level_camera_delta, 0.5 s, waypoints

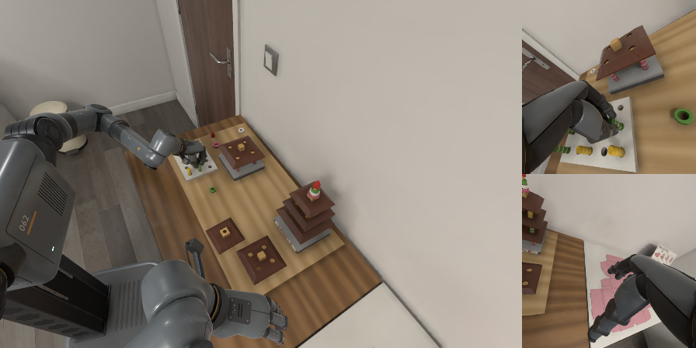R 6 570 104, 0 100 -1, 100 0 -6, 96, tips 17 -13 122, 29 106 123, 6 107 125, -18 107 121. L -215 799 705, 1 100 2, -57 2 -82, 7, tips 17 -33 124, 24 -58 125, 6 -54 125, -13 -40 67. Base. Camera 1664, 4 77 64, 100 -5 0

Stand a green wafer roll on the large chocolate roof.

R500500500 L512463506500502500493t501494498i500504499m500501498r500500495 B500500500
